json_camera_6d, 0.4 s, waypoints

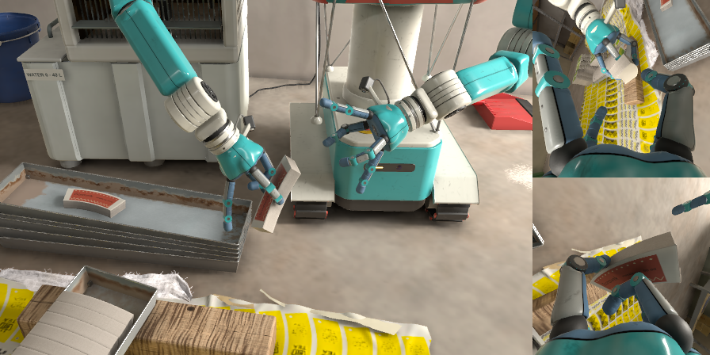R 10 30 876, 60 69 40, 34 23 -91, 43, tips 0 -28 122, -17 0 79, 0 28 124, -96 0 108. L 126 -46 863, -89 46 1, -22 -44 87, 71, tips 0 43 123, 96 0 109, 0 -41 123, -96 0 109. Camera 767, 0 -83 -55
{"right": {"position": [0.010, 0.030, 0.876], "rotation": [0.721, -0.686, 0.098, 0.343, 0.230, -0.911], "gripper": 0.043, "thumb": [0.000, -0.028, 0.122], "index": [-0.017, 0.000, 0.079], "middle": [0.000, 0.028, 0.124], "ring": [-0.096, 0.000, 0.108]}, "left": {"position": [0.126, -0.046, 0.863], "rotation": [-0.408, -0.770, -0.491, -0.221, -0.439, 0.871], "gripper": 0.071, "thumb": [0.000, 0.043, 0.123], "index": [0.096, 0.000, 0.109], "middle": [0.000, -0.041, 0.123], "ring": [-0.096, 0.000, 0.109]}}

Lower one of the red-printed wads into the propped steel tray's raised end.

{"right": {"position": [0.040, 0.026, 0.866], "rotation": [0.691, -0.715, 0.107, 0.352, 0.204, -0.913], "gripper": 0.029, "thumb": [0.000, -0.016, 0.118], "index": [-0.017, 0.000, 0.079], "middle": [0.000, 0.014, 0.118], "ring": [-0.097, 0.000, 0.107]}, "left": {"position": [0.104, -0.033, 0.865], "rotation": [-0.420, -0.767, -0.484, -0.255, -0.412, 0.875], "gripper": 0.071, "thumb": [0.000, 0.043, 0.123], "index": [0.096, 0.000, 0.108], "middle": [0.000, -0.042, 0.123], "ring": [-0.096, 0.000, 0.108]}}
